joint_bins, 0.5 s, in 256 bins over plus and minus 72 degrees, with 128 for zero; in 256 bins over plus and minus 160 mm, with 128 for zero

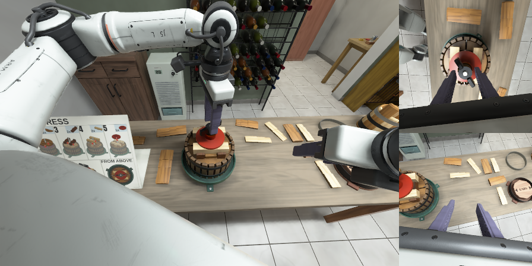R joints 87 45 -69 139 -109 100 80, 412 -135 291, 53 8 -85, 14 -99 0, 56. L joints 100 35 -90 103 -81 94 -163, 442 134 248, 0 0 -100, 78 63 0, 48. Torso joints 392. Base. Camera 140 33 577, 58 27 -76, 43 -91 0

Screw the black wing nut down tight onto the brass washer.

128 128 128 128 128 128 128 112 137 160 138 159 136 126 129 219 127 128 128 128
